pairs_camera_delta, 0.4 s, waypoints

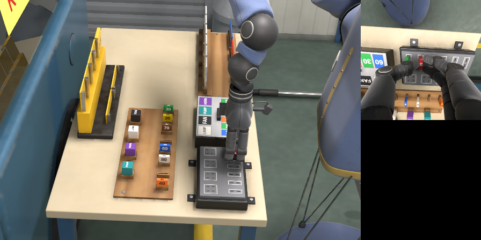R 144 85 1580, -3 81 59, -4 59 -81, 8, tips 0 -16 175, 15 15 178, -15 15 178. Camera 1067, 3 -81 -59

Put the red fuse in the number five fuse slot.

position x=-8 y=-25 z=-8 grip=+5 thumb thumb_x=+0 thumb_y=-3 thumb_z=+1 index index_x=+0 index_y=+2 index_z=+0 middle middle_x=+0 middle_y=+2 middle_z=+0
